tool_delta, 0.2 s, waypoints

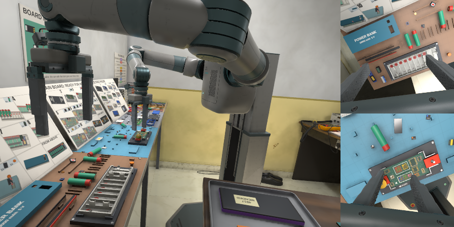R -137 280 917, -1 100 0, 57 1 82, 60. L -244 137 449, 1 100 0, 28 0 96, 128. Base. Camera 352, 2 21 98, 100 -7 0

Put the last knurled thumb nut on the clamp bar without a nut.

R550559497500500497500 L500500500 B500500500
